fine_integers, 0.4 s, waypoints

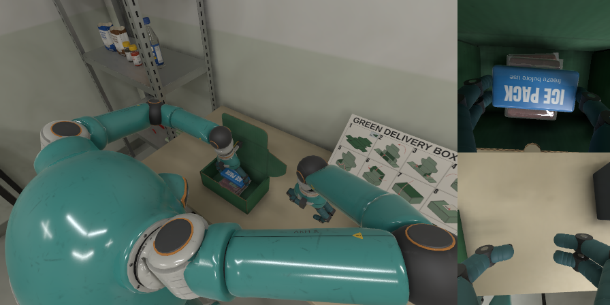R 423 -301 905, 22 0 -98, -2 -100 0, 46, tips 0 -32 129, 12 31 131, -12 31 131. L 423 2 854, 20 1 -98, 0 -100 -1, 104, tips 0 62 146, 12 -59 147, -12 -60 147. Base. Camera -22 -418 1573, 51 50 -70, 64 -76 -7
42265,-30131,90540,31217,-380,3445,4598,0,-3213,12941,1151,3099,13080,-1152,3091,13080,42301,241,85418,-31167,11,-3191,10407,0,6163,14603,1151,-5928,14723,-1152,-5981,14662,0,0,0

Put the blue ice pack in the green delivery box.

42256,-30127,90560,31217,-379,3452,4639,0,-3219,12931,1151,3109,13100,-1152,3058,13092,42244,216,84267,-31182,16,-3218,8927,0,3784,14750,1151,-3833,14888,-1151,-3993,14803,-4,1,-2
